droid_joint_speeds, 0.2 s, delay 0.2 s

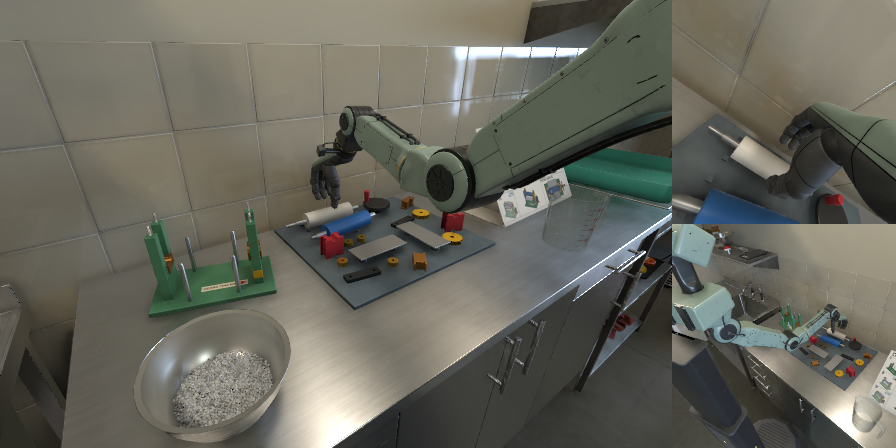R joints 26 42 61 4 -67 -7, 776 -308 90, 0 0 -100, 94 -34 -1, 59, tips 20 17 149, 27 95 150, 5 96 150, -16 96 145. Torso joints 750. Base. Camera 209 378 448, 55 -71 -45, -79 -61 -2

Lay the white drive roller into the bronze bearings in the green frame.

[-0.01, 0.00, -0.15, 0.00, 0.14, 0.00, 0.48, 0.000, 0.000, 0.000, 0.000, 0.000, 0.000, 0.000, 0.000, 0.000, 0.000, 0.000, 0.000, 0.000, 0.000, 0.000, 0.00]
